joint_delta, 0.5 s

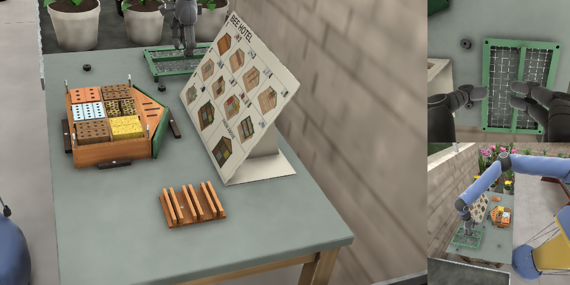R joints 86 24 -113 77 -66 2 63, 863 -155 82, -1 0 -100, 16 99 0, 39, tips 0 -31 158, 15 30 160, -15 30 160. Torso joints 910. Base. Camera 281 -1409 754, 40 69 -60, 89 -45 7

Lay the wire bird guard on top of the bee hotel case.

R478435502398507516471501t500499500i500500500m500500500 B500500500
